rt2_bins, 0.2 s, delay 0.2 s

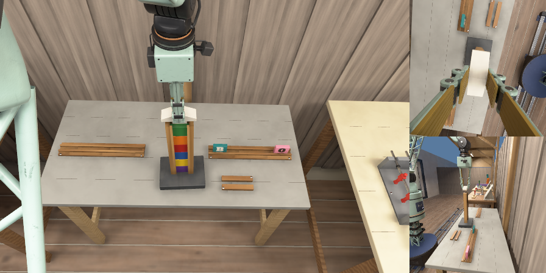R 755 -161 390, 0 0 -100, -100 -4 0, 35. Base. Camera 232 -202 1017, 57 -4 -82, -2 -100 4

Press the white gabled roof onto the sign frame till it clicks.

0 128 128 128 128 128 128 223 128 128 128
